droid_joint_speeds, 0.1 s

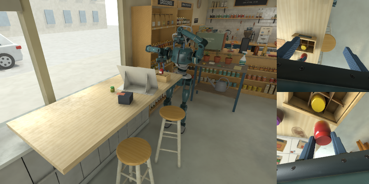R joints 110 26 -95 89 99 -75 23, 534 -48 1187, 27 23 -94, -64 77 0, 40. L joints 131 19 -71 92 -45 115 -90, 285 45 1393, 0 0 -100, 0 100 0, 110. Torso joints 484. Base. Camera 2158 745 1739, -74 -51 -43, -56 83 -1

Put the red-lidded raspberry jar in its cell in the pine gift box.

[0.04, 0.07, 0.06, 0.47, -0.03, 0.01, 0.11, 0.73, 0.00, 0.00, 0.00, 0.00, 0.00, 0.00, 0.00, 0.00, 0.002, 0.000, 0.000, 0.00]
